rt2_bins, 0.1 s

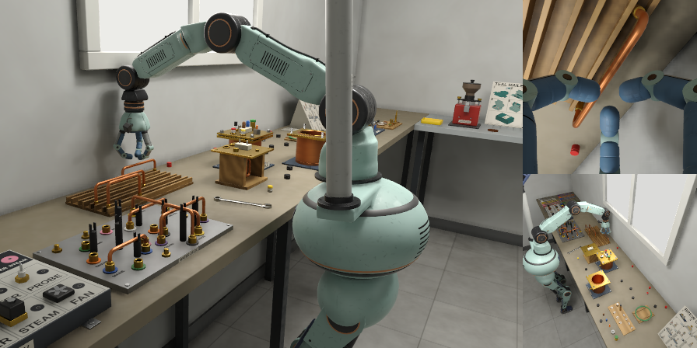R 639 40 928, -1 -1 -100, 100 0 -1, 19, tips 0 -18 133, 15 9 132, -15 9 133. Base. Camera -363 1100 1306, 45 -85 -28, -88 -48 5

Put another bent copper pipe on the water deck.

0 128 128 126 128 128 128 220 128 128 128 128 128 128 128 128 128 128 128 128
